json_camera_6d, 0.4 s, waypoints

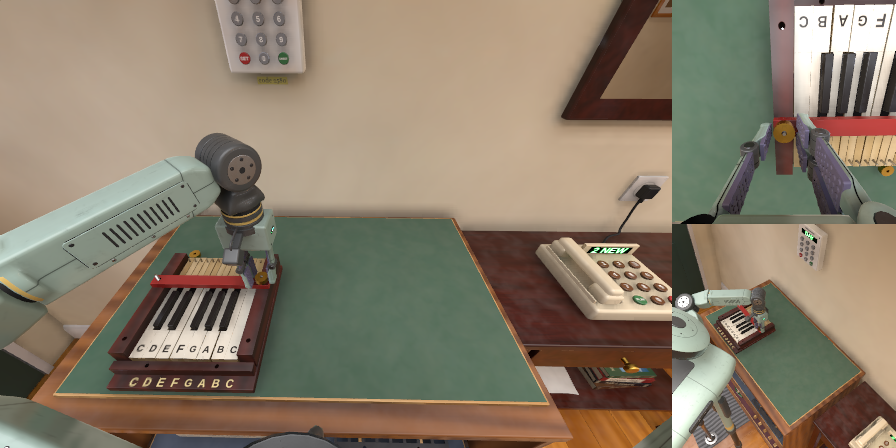R -152 102 525, 0 77 64, -100 -2 3, 31. Base. Camera 517, 0 -77 -64
{"arm": {"position": [-0.152, 0.102, 0.525], "rotation": [-0.037, 0.636, -0.771, -0.999, -0.023, 0.029], "gripper": 0.031}, "base": [0.000, 0.000, 0.000]}

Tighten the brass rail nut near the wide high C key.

{"arm": {"position": [-0.152, 0.101, 0.525], "rotation": [0.724, 0.439, -0.532, -0.690, 0.461, -0.558], "gripper": 0.031}, "base": [0.000, 0.000, 0.000]}
